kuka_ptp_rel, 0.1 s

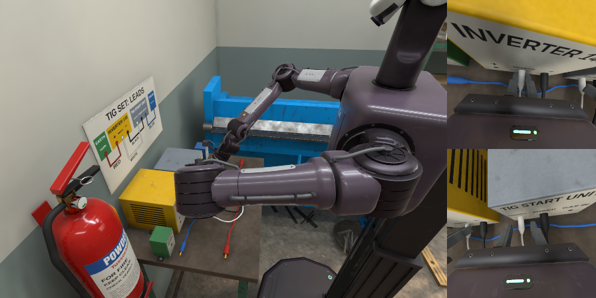R joints 84 30 -123 87 -19 -18 -50, 590 -58 63, 51 31 -80, 24 -95 -21, 38. L joints 84 23 -125 91 -38 -39 -11, 558 112 45, 58 1 -82, 25 -95 17, 13. Torso joints 777. Base. Camera 182 604 756, 34 -75 -57, -91 -41 -1

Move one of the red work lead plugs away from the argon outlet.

R: PTP_REL {A1 0.23, A2 1.12, A3 0.63, A4 1.29, A5 -1.26, A6 -2.06, A7 2.13}
L: PTP_REL {A1 0.00, A2 0.01, A3 -0.01, A4 -0.04, A5 0.04, A6 0.05, A7 -0.04}
L: GRIP(0.1)
